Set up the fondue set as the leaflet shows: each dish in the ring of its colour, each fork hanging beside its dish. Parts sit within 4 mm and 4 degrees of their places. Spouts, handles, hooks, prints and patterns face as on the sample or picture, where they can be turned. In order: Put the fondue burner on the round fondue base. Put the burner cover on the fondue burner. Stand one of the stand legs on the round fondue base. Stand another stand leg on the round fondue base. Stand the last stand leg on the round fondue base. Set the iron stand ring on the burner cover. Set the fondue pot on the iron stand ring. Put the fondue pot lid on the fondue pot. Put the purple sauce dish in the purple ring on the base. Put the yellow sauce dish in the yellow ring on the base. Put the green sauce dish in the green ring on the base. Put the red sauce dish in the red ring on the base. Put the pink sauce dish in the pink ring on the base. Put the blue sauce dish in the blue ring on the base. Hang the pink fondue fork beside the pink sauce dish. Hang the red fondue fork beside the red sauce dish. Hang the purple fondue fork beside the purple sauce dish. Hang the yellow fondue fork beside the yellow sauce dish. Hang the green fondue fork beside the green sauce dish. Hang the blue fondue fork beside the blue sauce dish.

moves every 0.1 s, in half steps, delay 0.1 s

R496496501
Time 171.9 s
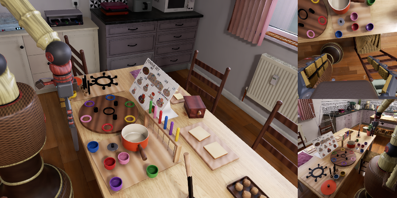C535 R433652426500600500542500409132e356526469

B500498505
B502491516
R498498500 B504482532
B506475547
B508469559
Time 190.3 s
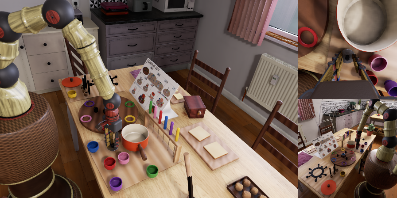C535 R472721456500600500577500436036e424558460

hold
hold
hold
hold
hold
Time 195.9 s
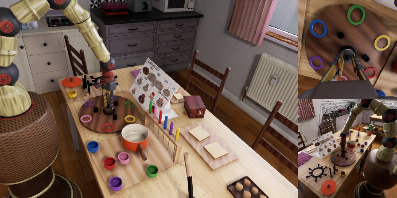C535 R456710529500600500577500436027e409552500

R470456526500488500507
R454450545500482500500
R438452562500476500500
R432458572500472500500
R430464574500470500500
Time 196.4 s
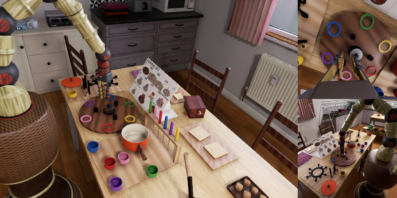C535 R448700538500600500584499446029e399545501

R428470572500468502500
R428472572502468502500
R428474574502470502500
R428474574500470502500
R428474574500468502500
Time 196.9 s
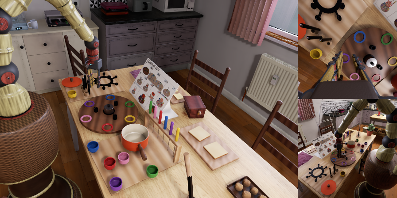C535 R429692559501600500596499471034e386542507

R428476574502468502500
R430478572502470502500
R434478569500472502500
R444484559500476502500
R457492545502480502500
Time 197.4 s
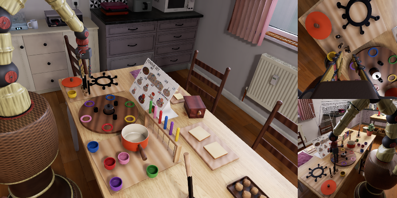C535 R412687577501600499600499496034e377541514

R476508523502488502500
R491518508
R500518500
R502508498
R501502496
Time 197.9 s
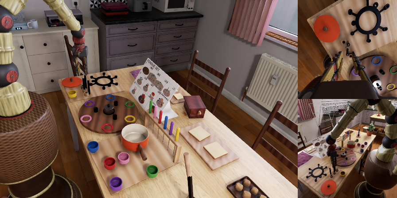C535 R404689586501600500600499508034e375543519

hold
hold
hold
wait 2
R501496496
hold
